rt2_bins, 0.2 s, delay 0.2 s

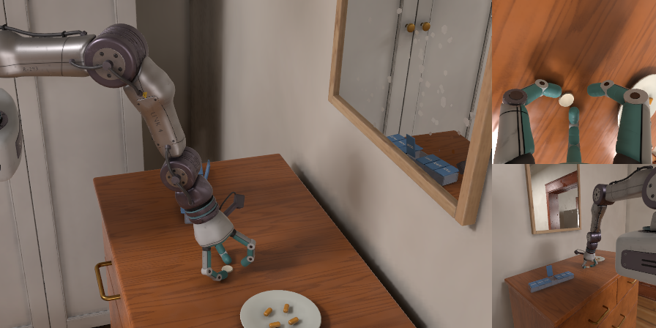R 501 -220 925, 38 -19 -90, 2 -98 22, 37, tips 0 -25 110, 23 13 111, -22 13 110. Camera 176 -1225 1727, 29 83 -48, 95 -31 3

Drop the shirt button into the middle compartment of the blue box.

0 128 128 128 128 128 128 203 128 132 127 124 126 127 132 126 127
